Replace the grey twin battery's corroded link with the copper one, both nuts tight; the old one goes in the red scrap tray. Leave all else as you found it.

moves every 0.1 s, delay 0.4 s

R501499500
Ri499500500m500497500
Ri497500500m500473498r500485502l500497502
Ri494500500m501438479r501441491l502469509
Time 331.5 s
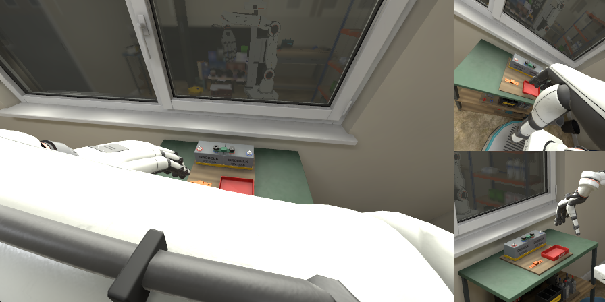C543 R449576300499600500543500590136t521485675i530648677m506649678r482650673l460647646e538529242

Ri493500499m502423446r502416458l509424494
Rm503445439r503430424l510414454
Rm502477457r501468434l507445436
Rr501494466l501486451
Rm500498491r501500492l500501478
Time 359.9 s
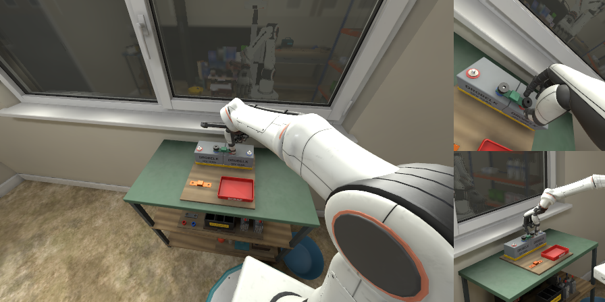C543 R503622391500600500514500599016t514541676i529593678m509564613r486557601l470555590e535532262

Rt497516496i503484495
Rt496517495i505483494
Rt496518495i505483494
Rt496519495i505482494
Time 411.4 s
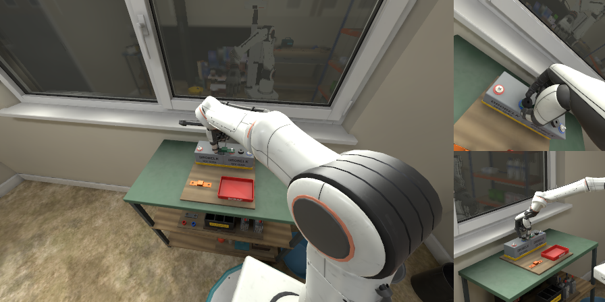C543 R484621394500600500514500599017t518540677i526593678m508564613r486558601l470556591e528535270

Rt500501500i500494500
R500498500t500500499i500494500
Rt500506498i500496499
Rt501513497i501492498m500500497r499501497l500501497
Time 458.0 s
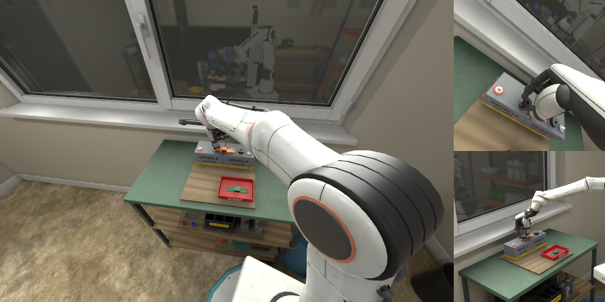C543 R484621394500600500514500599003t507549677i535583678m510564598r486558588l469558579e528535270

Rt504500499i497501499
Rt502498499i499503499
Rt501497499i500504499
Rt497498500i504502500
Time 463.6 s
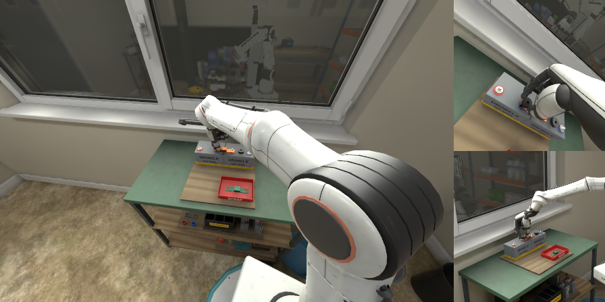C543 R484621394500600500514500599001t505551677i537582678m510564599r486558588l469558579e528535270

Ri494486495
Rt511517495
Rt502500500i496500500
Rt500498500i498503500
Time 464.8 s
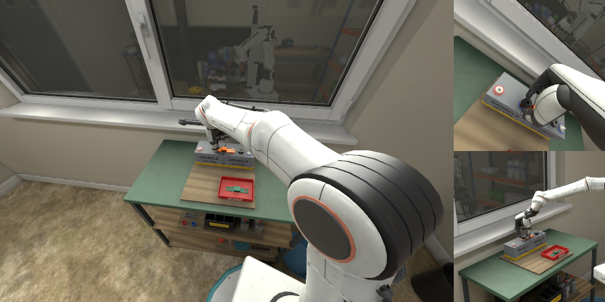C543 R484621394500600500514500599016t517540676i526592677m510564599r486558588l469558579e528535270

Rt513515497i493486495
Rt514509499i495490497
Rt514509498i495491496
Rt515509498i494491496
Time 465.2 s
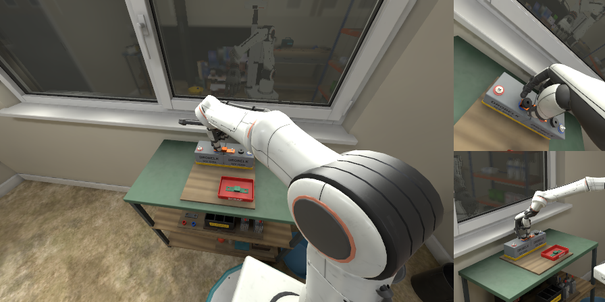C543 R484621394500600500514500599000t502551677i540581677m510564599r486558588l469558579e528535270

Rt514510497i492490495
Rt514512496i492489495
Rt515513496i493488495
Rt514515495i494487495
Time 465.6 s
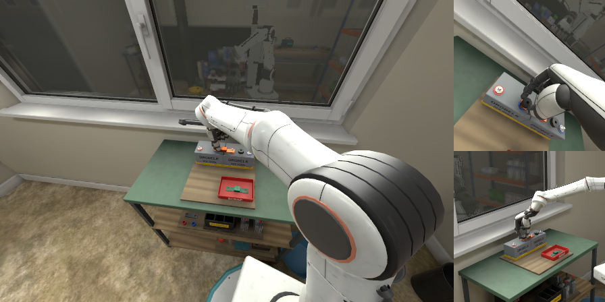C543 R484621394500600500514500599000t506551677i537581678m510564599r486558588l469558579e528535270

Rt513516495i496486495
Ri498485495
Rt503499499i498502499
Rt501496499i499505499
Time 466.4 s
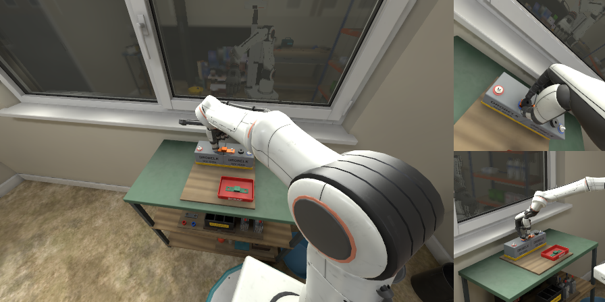C543 R484621394500600500514500599011t520543677i522588678m510564599r486558588l469558579e528535270

Rt487510500i512491500
Rt496511500i503490500
Rt507513499i496487498
Rt512515498i493485496
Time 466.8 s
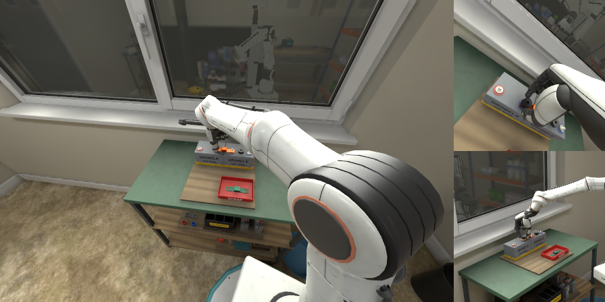C543 R484621394500600500514500599016t513541676i529592677m510564599r486558588l469558579e528535270

Rt514510499i494489496
Rt514509499i494490496
Rt514509498i493490495
Rt515510497i493490495
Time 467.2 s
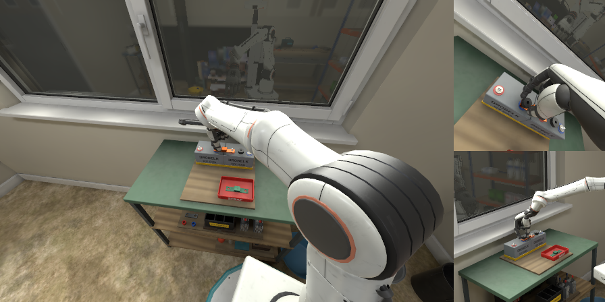C543 R484621394500600500514500599000t503552676i539581678m510564599r486558588l469558579e528535270

Rt516511497i493489495
Rt516512496i493488495
Rt516514496i494487495
Rt515516495i495485495
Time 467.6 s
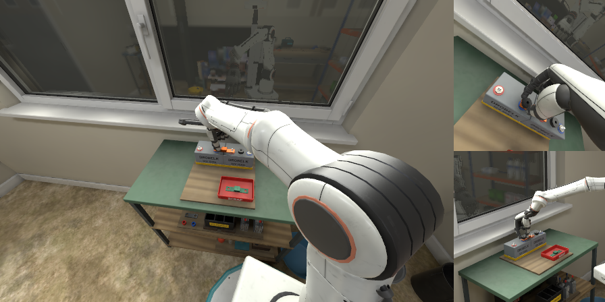C543 R484621394500600500514500599001t506550677i536582678m510564599r486558588l469558579e528535270

Ri497484495
Rt503500499i497500499
Rt500497499i499503499
Rt499496499i500504499
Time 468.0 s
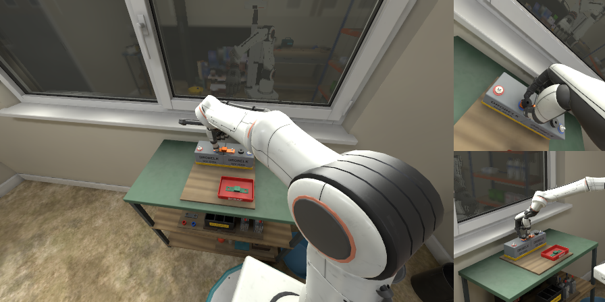C543 R484621394500600500514500599010t514544677i528588678m510564599r486558588l469558579e528535270

Rt496498500i504502500
Rt489501500i510499500
Rt483506500i515494500
Rt484509500i514491500
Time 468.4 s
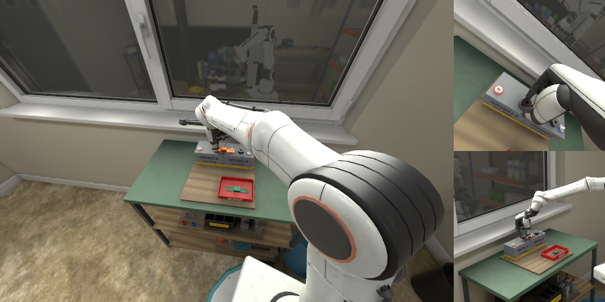C543 R484621394500600500514500599013t521542677i522590678m510564599r486558588l469558579e528535270

Rt492510500i507491500
Rt503512499i499489498
Rt511515498i494486496
Rt512514498i493486496
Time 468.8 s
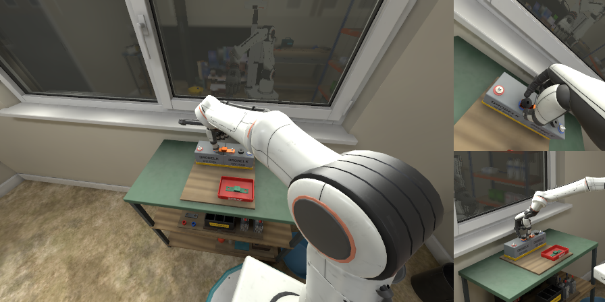C543 R484621394500600500514500599013t510542676i533590678m510564599r486558588l469558579e528535270

Rt513509499i494490497
Rt514509498i494491496
Rt515509497i494491495
Rt514511497i493490495
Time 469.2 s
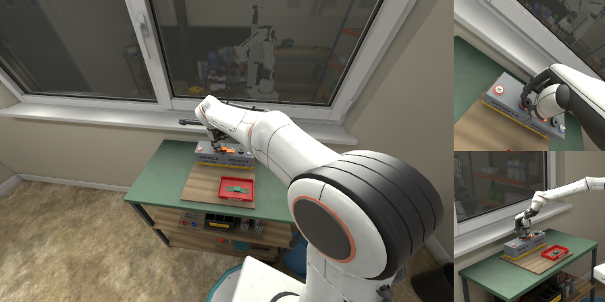C543 R484621394500600500514500599000t503552676i539580677m510564599r486558588l469558579e528535270

Rt515512496i493489495
Rt514513496i493488495
Rt514515495i494487495
Rt512516495i495486495
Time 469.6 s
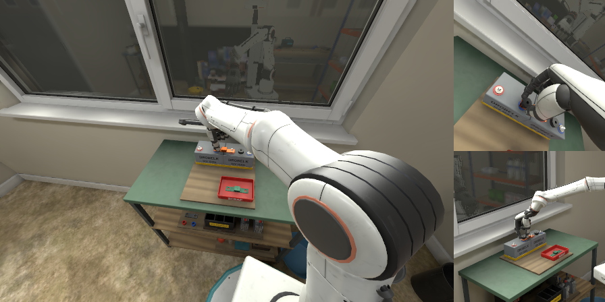C543 R484621394500600500514500599002t508549677i535582678m510564599r486558588l469558579e528535270

hold
Rt502498499i498502500
Rt500496499i500505500
Rt498496499i502504500
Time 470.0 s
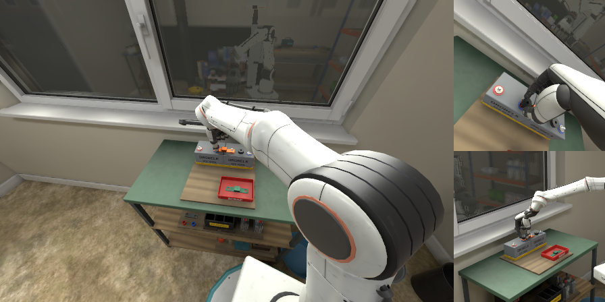C543 R484621394500600500514500599009t516545677i526587678m510564599r486558588l469558579e528535270

Rt492499500i508501500
Rt485504500i514496500
Rt483509500i516492500
Rt489510500i511491500
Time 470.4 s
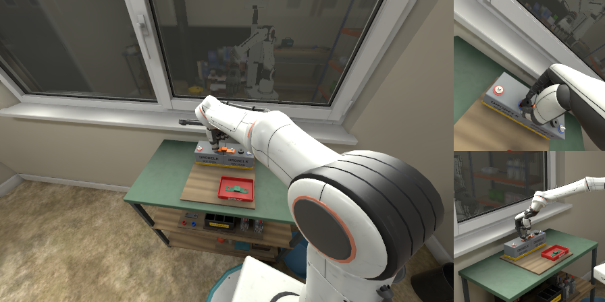C543 R484621394500600500514500599013t520542676i522590678m510564599r486558588l469558579e528535270

Rt499511500i502490499
Rt508513499i495487497
Rt512514498i492485495
Rt514509499i494489496
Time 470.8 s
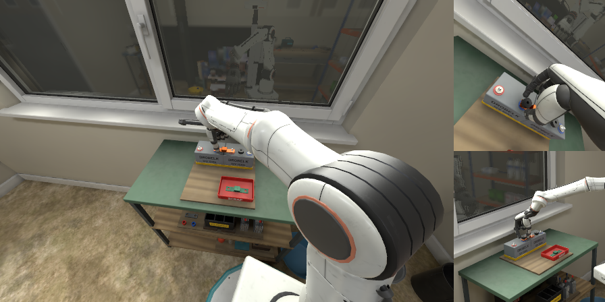C543 R484621394500600500514500599010t506544676i536588678m510564599r486558588l469558579e528535270

Ri494490496
Rt515509498i494490495
Rt515510497i493490495
Rt516511496i493489494
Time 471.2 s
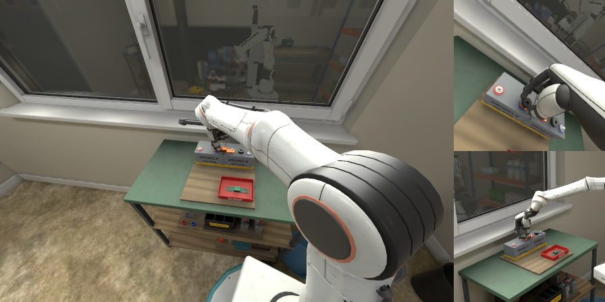C543 R484621394500600500514500599000t504552676i538580678m510564599r486558588l469558579e528535270

Rt516513496i493488495
Rt515514496i493487495
Rt514516495i494485495
hold
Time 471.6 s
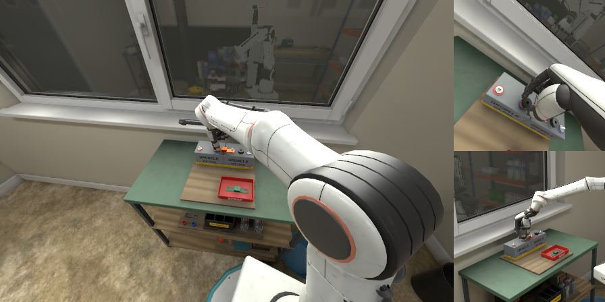C543 R484621394500600500514500599003t507549676i535584678m510564599r486558588l469558579e528535270

Rt502500499i497501500
Rt499496499i499504499
Ri500504499
Rt494498500i505502500
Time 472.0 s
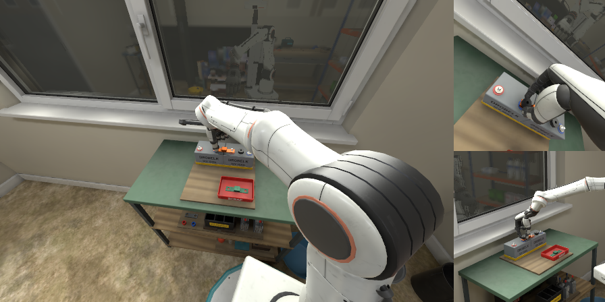C543 R484621394500600500514500599010t519544677i524588678m510564599r486558588l469558579e528535270

Rt487502500i512498500
Rt483507500i516493500
Rt485509500i514491500
Rt495510500i506491500
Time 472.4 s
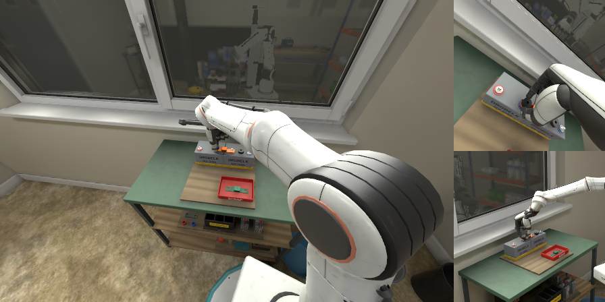C543 R484621394500600500514500599015t521541676i522591677m510564599r486558588l469558579e528535270

Rt505513499i497488498
Rt512515498i493485496
Rt514510499i494489496
Ri494491496
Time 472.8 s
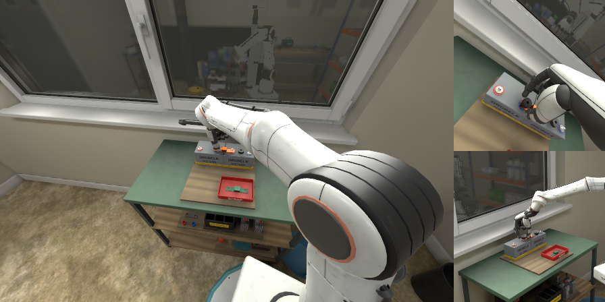C543 R484621394500600500514500599007t503546676i539586678m510564599r486558588l469558579e528535270

Rt514509498i494491496
Rt514510497i494490495
Rt514511496i493489495
Rt515512496i493489495
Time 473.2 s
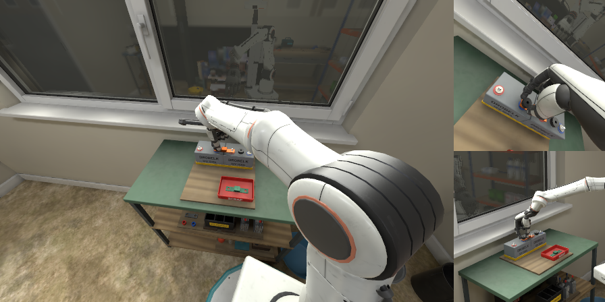C543 R484621394500600500514500599000t504552676i538580678m510564599r486558588l469558579e528535270

Rt515514496i493488495
Rt513515495i494486495
Rt512516495
Rt504500499i496501500
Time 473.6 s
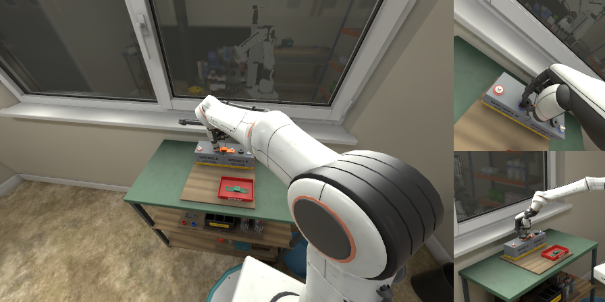C543 R484621394500600500514500599004t509548676i533584678m510564599r486558588l469558579e528535270

Rt502498499i498503499
Rt501496499i499505499
Rt498497500i503503500
Rt490500500i509500500
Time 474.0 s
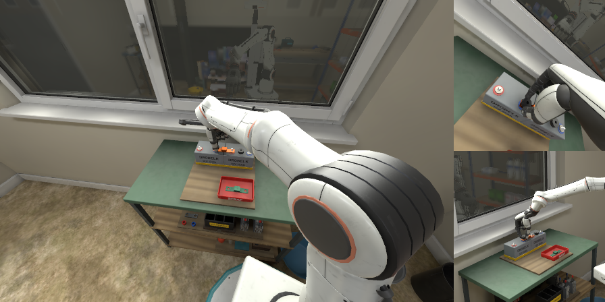C543 R484621394500600500514500599010t519544677i523588678m510564599r486558588l469558579e528535270

Rt484505500i515495500
Rt483509500i515491500
Rt490510500i509491500
Rt501511500i501489499
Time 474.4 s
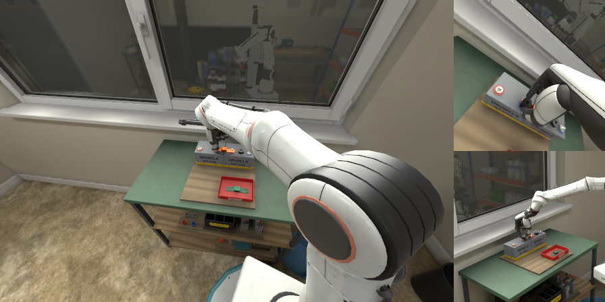C543 R484621394500600500514500599016t520541676i523592677m510564599r486558588l469558579e528535270

Rt510514498i494486496
Rt513515498i493485496
Rt514509499i494490496
Ri494490496
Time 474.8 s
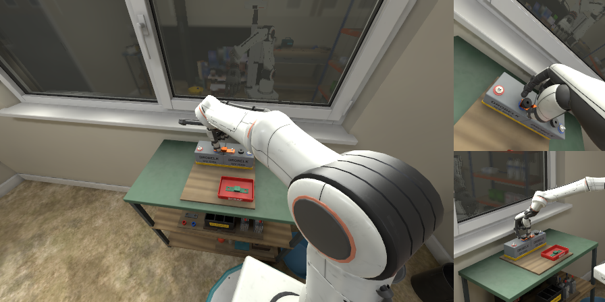C543 R484621394500600500514500599005t501548676i540584678m510564599r486558588l469558579e528535270

Rt514509498i493490495
Rt515510497i493490495
Rt516511496i493489495
Rt516513496i493488495
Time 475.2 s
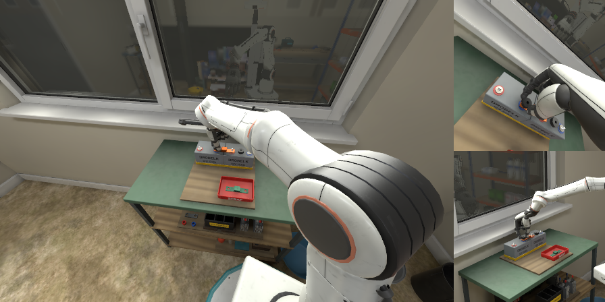C543 R484621394500600500514500599000t504552676i538580678m510564599r486558588l469558579e528535270

Rt516514495i494486495
Rt514516495i495485495
Ri497484495
Rt502499499i497501499
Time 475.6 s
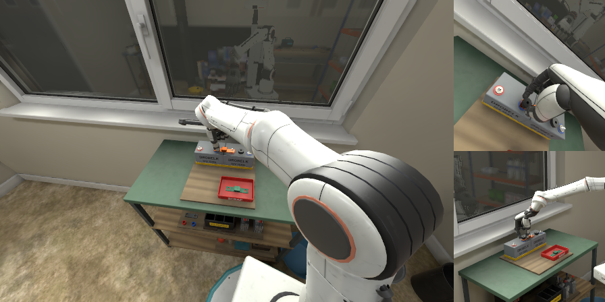C543 R484621394500600500514500599006t509547676i532585678m510564599r486558588l469558579e528535270

Rt499496499i499504499
Rt497496499i501504499
Rt493499500i507502500
Rt486503500i513498500
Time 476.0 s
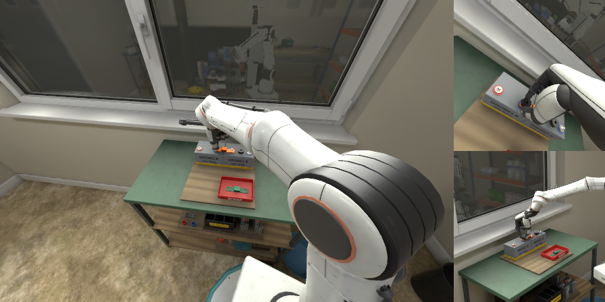C543 R484621394500600500514500599011t521544677i523588678m510564599r486558588l469558579e528535270

Rt483508500i516493500
Rt487510500i512491500
Rt497511500i504490500
Rt506513499i496487497
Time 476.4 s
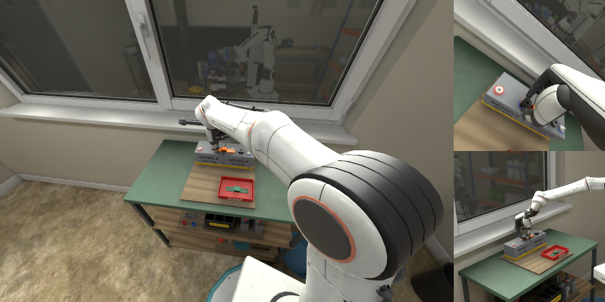C543 R484621394500600500514500599016t518540676i524592677m510564599r486558588l469558579e528535270

Rt512515498i493485495
Rt514509499i494490496
hold
Rt514509498i494490496
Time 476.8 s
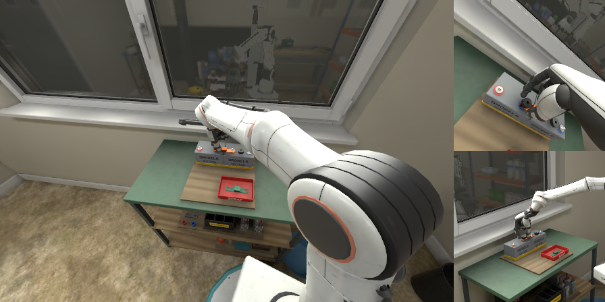C543 R484621394500600500514500599002t502550676i540583678m510564599r486558588l469558579e528535270

Rt514510497i493490496
Rt514511496i492490495
Rt515512496i493489495
Rt514514495i494487495
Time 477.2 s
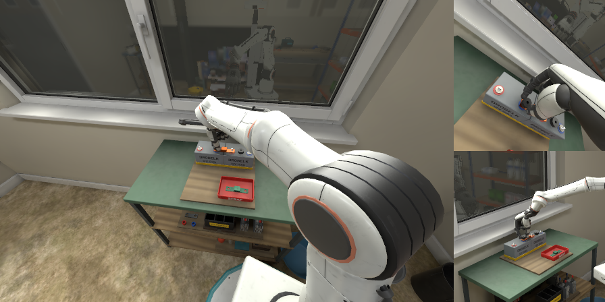C543 R484621394500600500514500599000t506551677i537581677m510564599r486558588l469558579e528535270

Rt513515495i495486495
Rt511517495
Rt504500500i496501500
Rt502497500i499504500
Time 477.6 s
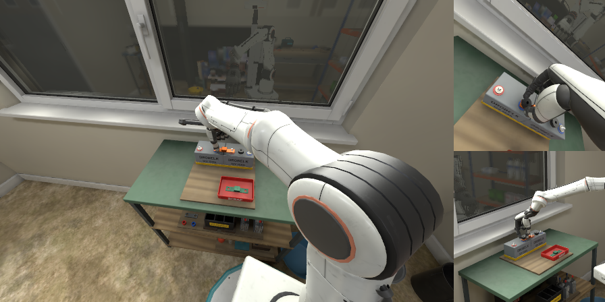C543 R484621394500600500514500599007t512546676i530586678m510564599r486558588l469558579e528535270

Rt501496500i499505500
Rt497497499i504503499
Rt489501500i510499500
Rt483506500i515494500
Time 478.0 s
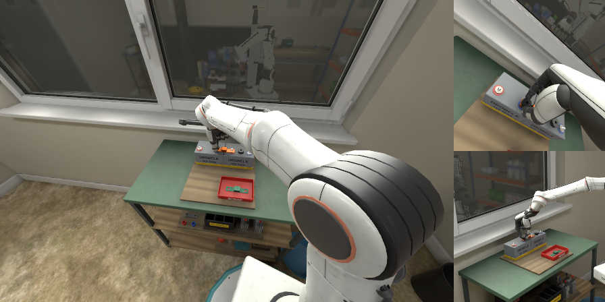C543 R484621394500600500514500599011t520544677i523588678m510564599r486558588l469558579e528535270

Rt484509500i515491500
Rt493510499i508491499
Rt503512499i499489498
Rt511514498i493486496
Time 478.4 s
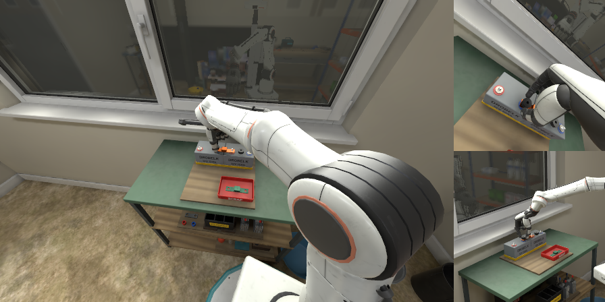C543 R484621394500600500514500599016t516540676i527592677m510564599r486558588l469558579e528535270

Rt512514498i493486496
Rt513509499i494490497
Rt514509499i494490496
Rt514509498i493490496
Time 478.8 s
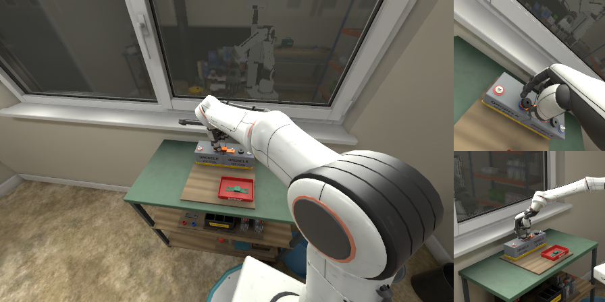C543 R484621394500600500514500599000t503551676i540581677m510564599r486558588l469558579e528535270

Rt515511497i493490495
Rt516512496i493489495
Rt516513495i493488494
Rt515515495i494486495
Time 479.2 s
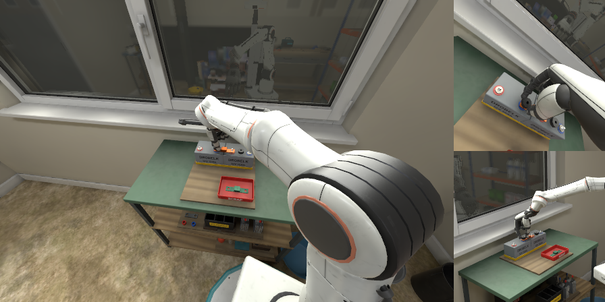C543 R484620394500600500514500599001t505551676i536581678m510564599r486558588l469558579e528535270

Rt513517495i495485495
Rt510518495
Rt502512496i500488496
Rt499502498i501498499
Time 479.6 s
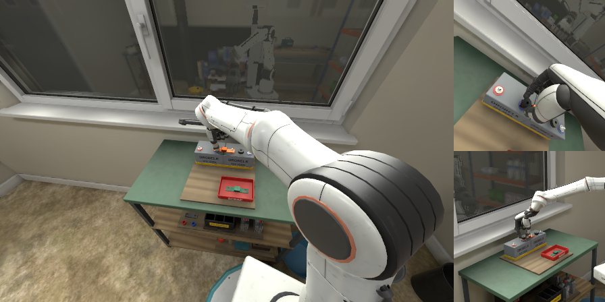C543 R484621394500600500514500599009t512545677i529587678m510564599r486558588l469558579e528535270

Rt498496499i500504500
hold
hold
hold
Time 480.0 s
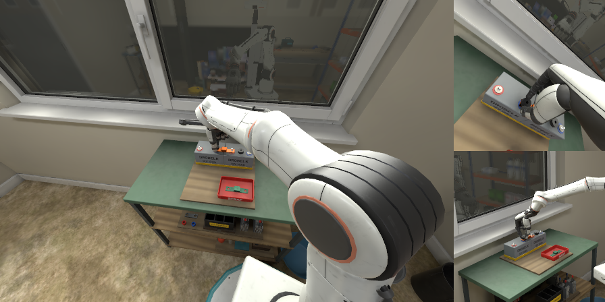C543 R484621394500600500514500599011t522544677i522589678m510564599r486558588l469558579e528535270

hold
hold
Rm499500503r500499502l500499501
Rt501500501r500500503l501498504
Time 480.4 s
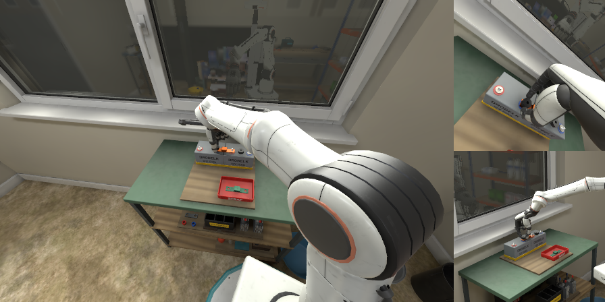C543 R484621394500600500514500599016t521540676i522592678m510564599r486558588l469558579e528535270

Rm499500503r500500503l501498504
R501500499t501503501i500496500m500498505r500499504l501498504
R501501499t500505500r500499503
R501501499t500505500i500496500m500499503
Rt500501500i499500500
Rt500505498i500494498m500500499r500500499l500500499
Rt501511497i501489497m500500496r500500496l501500496
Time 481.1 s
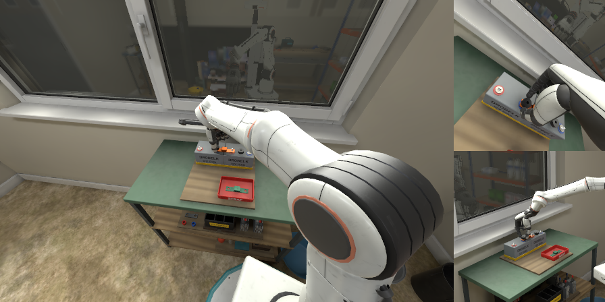C543 R484621394500600500514500599015t521541677i522592678m509563603r486558592l470556584e528535270

Rt501515496i502485496m500499495
Rm500500495r500500496l501501496
Rm500500495r500500496l501501496
Rt501508498i501492498m500500503r500500503l500500502
Rt500496500i500504500m500500507r500500506l500499505
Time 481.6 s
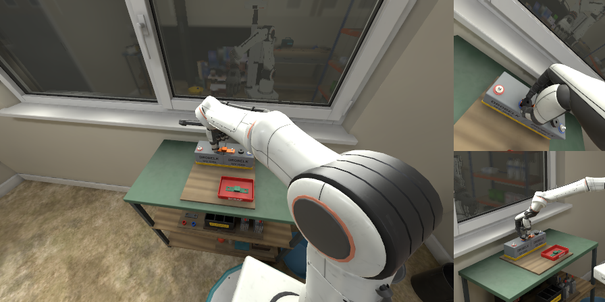C543 R484621394500600500514500599010t521544676i522589678m509562603r486557591l470555582e528535270

Rt498495500i502505500m500501508r500500507l500499506
Rt491497500i508503500m500501505r500500505l500500504
Rt485503500i514497500m499501504l500500503
Rt482508500i516492500r500500503l500500503
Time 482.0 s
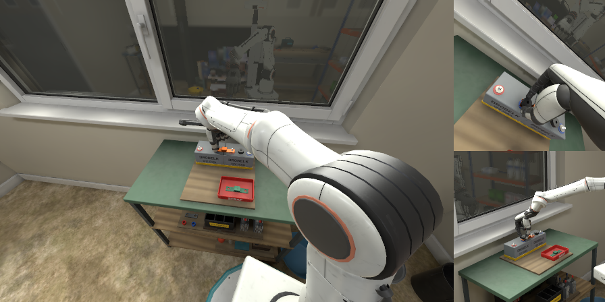C543 R484621394500600500514500599010t522544676i522589678m509561601r487556590l470556581e528535270

Rt488510500i511491500m500501503
Rt498511500i502490499r500501502
Rt508514499i495487497m500501502l501500501
Rt513515497i493485495r500500502
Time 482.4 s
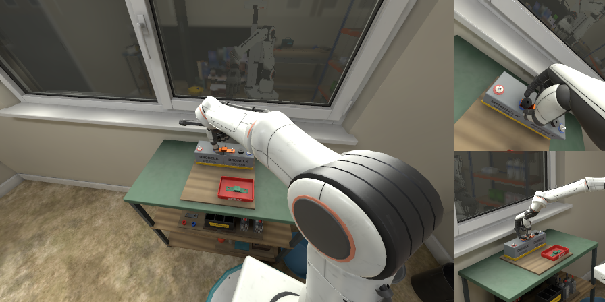C543 R484621394500600500514500599013t510542677i533591678m509562609r487556596l470555587e528535270

Rt513509499i494490497m500500501l500500501
Rt513508499m500500501
Rt514509498i494491496l500500501
Rt514510497i494490495
